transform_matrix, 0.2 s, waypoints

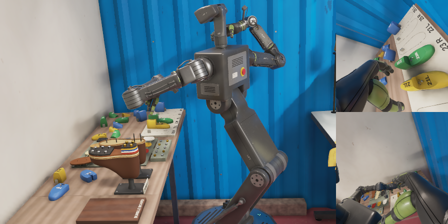R 130 -208 485, -11 91 -40, 98 16 8, 96, tips 15 -12 123, 21 106 124, 4 106 125, -13 107 122, -28 104 102. L 426 136 107, 25 28 -93, -73 69 1, 78, tips 15 0 124, 24 -93 125, 7 -93 125, -10 -40 66, -22 -39 60. Base. Camera -924 1642 694, 60 -74 -29, -79 -61 -9
right matrix: -0.139 0.984 -0.109 0.130 0.385 0.155 0.910 -0.208 0.912 0.084 -0.401 0.485; gripper: 0.096; thumb: 0.015 -0.012 0.123; index: 0.021 0.106 0.124; middle: 0.004 0.106 0.125; ring: -0.013 0.107 0.122; little: -0.028 0.104 0.102
left matrix: -0.637 -0.728 0.253 0.426 -0.671 0.686 0.283 0.136 -0.379 0.010 -0.925 0.107; gripper: 0.078; thumb: 0.015 0.000 0.124; index: 0.024 -0.093 0.125; middle: 0.007 -0.093 0.125; ring: -0.010 -0.040 0.066; little: -0.022 -0.039 0.060
base: 0.000 0.000 0.000

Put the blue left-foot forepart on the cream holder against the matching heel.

right matrix: -0.138 0.984 -0.109 0.130 0.386 0.155 0.909 -0.208 0.912 0.084 -0.401 0.486
left matrix: -0.524 -0.826 0.209 0.423 -0.759 0.563 0.327 0.185 -0.388 0.013 -0.922 0.120; ring: -0.010 -0.041 0.065; little: -0.021 -0.039 0.060
